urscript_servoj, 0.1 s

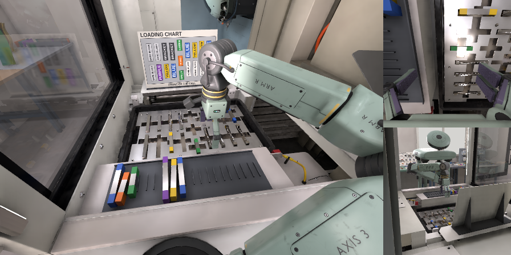R joints 81 112 -70 114 -63 97 -52, 608 -125 184, 1 -1 -100, 100 0 1, 120. Torso joints 615. Base. Head -8 41. Camera 240 -12 541, 75 -10 -66, -14 -99 0
servoj([1.4204, 1.9544, -1.2298, 1.9962, -1.0921, 1.6943, -0.8991])
rq_move(0)
set_torso([0.615])
set_base([0.000, 0.000, 0.0000])
set_head([-0.1365, 0.7181])

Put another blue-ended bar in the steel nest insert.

servoj([1.4768, 1.9702, -1.1370, 2.1319, -1.0010, 1.6911, -0.7934])
set_base([0.000, 0.000, -0.0004])
